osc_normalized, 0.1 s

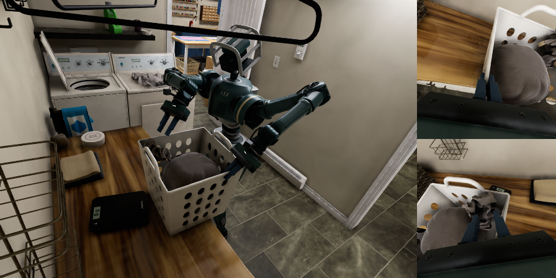R 523 218 1245, 65 32 -69, 43 -90 -1, 31. L 392 491 1182, 71 -7 -70, -1 -100 8, 5. Camera 815 938 1717, -49 -68 -54, -85 52 11

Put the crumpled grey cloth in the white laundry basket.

[-0.081, -0.028, 0.004, 0.020, 0.011, -0.090, 0.35, 0.000, 0.000, 0.000, 0.000, 0.000, 0.000, 1.00]
